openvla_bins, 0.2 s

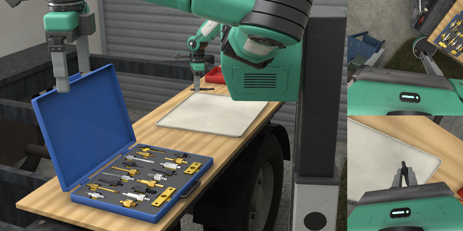R 105 -126 2354, -1 93 36, -12 -35 93, 17. L -182 -74 957, 4 93 37, 15 -37 92, 110. Base. Camera 827, -4 -93 -37

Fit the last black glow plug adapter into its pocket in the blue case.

125 132 118 127 101 117 0 128 128 128 128 128 128 255 128 128 128
